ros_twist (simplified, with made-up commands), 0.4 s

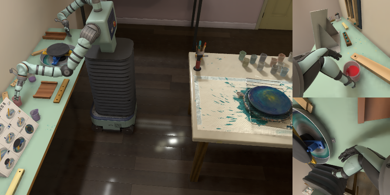R 402 -246 109, -57 82 4, -4 1 -100, 37, tips 12 14 105, 18 64 105, 3 64 105. L 532 571 98, 40 8 -91, 26 -96 3, 80, tips 12 7 104, 18 -86 105, 4 -85 105. Base. Camera -501 1793 1376, 6 -70 -71, -100 -9 0

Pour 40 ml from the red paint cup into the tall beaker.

right_twist: {linear: {x: 0.000, y: 0.000, z: 0.000}, angular: {x: 0.00, y: 0.00, z: 0.00}}
right_gripper: {position: 0.037}
right_thumb: {thumb_x: 0.000, thumb_y: 0.000, thumb_z: 0.000}
right_index: {index_x: 0.000, index_y: 0.000, index_z: 0.000}
right_middle: {middle_x: 0.000, middle_y: 0.000, middle_z: 0.000}
left_twist: {linear: {x: 0.033, y: 0.007, z: -0.090}, angular: {x: 0.00, y: 0.00, z: 0.00}}
left_gripper: {position: 0.072}
left_thumb: {thumb_x: 0.000, thumb_y: -0.015, thumb_z: 0.000}
left_index: {index_x: 0.000, index_y: 0.013, index_z: 0.000}
left_middle: {middle_x: 0.000, middle_y: 0.010, middle_z: 0.000}
cmd_vel: {linear: {x: 0.000, y: 0.000}, angular: {z: 0.000}}
